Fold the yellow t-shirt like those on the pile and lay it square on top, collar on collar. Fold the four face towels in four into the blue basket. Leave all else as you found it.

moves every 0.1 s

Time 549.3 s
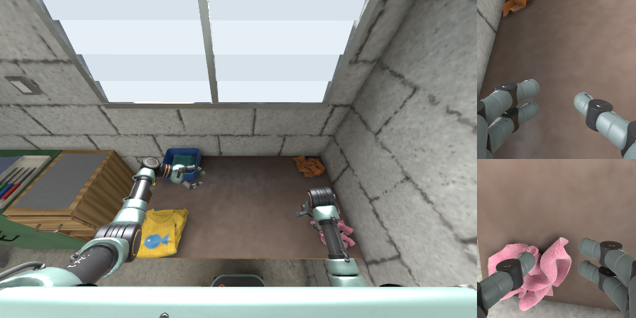C549 R584681315522597503476503597040t500471645i512528647m488528646e573629233 L454667361582556513491534406032t500525646i512476646m488476646e419616276 E500550

R516502492501509495500 L512498490489491488500
R515502492501509495500 L512497491488491488500
R515501492502509496500 L511497491488491488500
R515501492502509496500 L510497491488491489500
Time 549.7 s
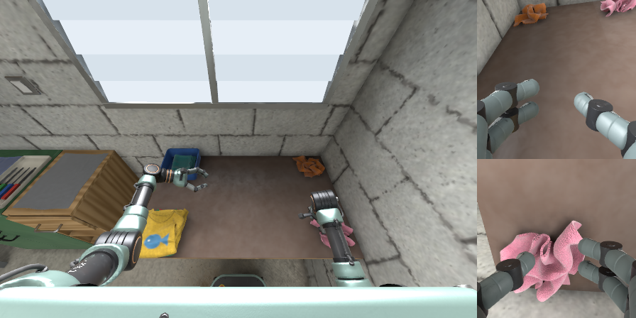C549 R590682312529596501489502599040t500471645i512528647m488528646e576628231 L459666357588545516509517402032t500525646i512476646m488476646e419619272 E500550

R515501492502509495500 L510496491488492489500
R514501492502508495500 L509495492488492489500
R509500495501505497500 L505497495493495493500
L502499497497498497500
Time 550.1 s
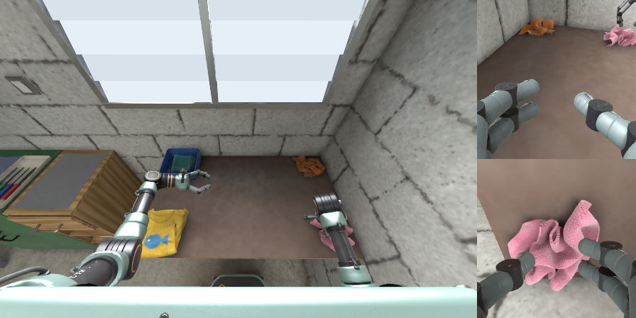C549 R596683309534594500500500600040t500471645i512528647m488528646e579627229 L462664355592535519520500402032t500525646i512476646m488476646e420621268 E500550

L500499499500500499500
L500499499
hold
hold
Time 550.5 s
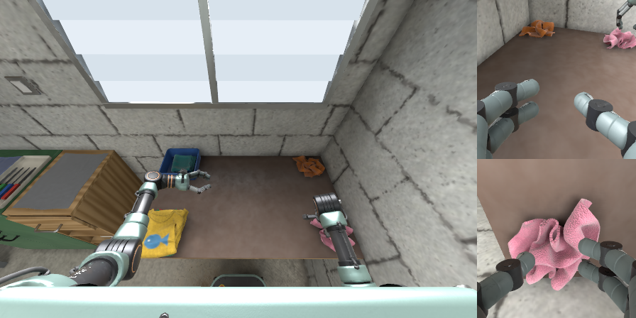C549 R596683309534594500500500600040t500471645i512528647m488528646e579627230 L462664355592534519520500402032t500525646i512476646m488476646e420621268 E500550

hold
R500499498
hold
hold
hold
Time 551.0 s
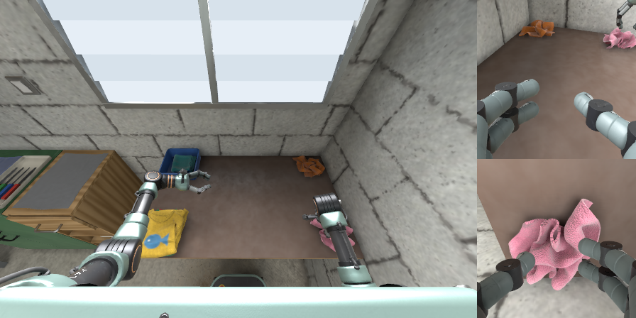C549 R596683309534594500500500600040t500471645i512528647m488528646e579627229 L462664355592534519520500402032t500525646i512476646m488476646e420621268 E500550

R500501500497495500500t500505500i500495500m500495500
R501503502494490499500
R501504503492488498500i500495500
R500503504492487498500t500501500i500499500m500500501
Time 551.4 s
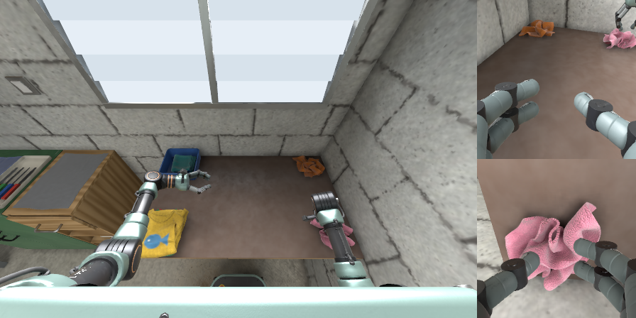C549 R596684310536593496487509599030t500476645i512523647m488523646e577628232 L462664355592534519520500402032t500525646i512476646m488476646e420621268 E500550

R499503503492487499500t500506499i500495499m500495499
R498503503492487499500t500502500i500498500m500497500
R499503503492487499500t500506499i500495499m500495499
R498502503492487499500t500499500i500501500m500501500
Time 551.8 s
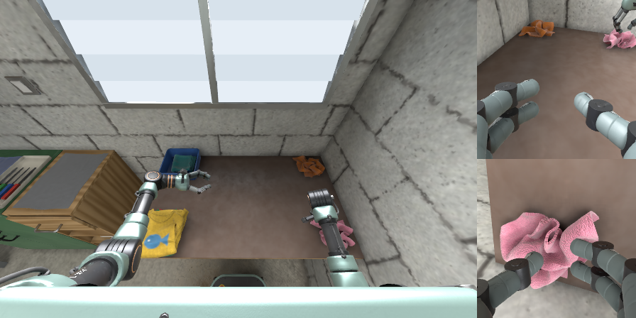C549 R596686312539592492467522592023t500480645i512520646m488520646e573629237 L462664355592534519520500402032t500525646i512476646m488476646e420621268 E500550

R498502503491487500500i500500501m500501500
R497502502491487500500t500498501i500501501
R497502503491487500500
R496502503491487500500
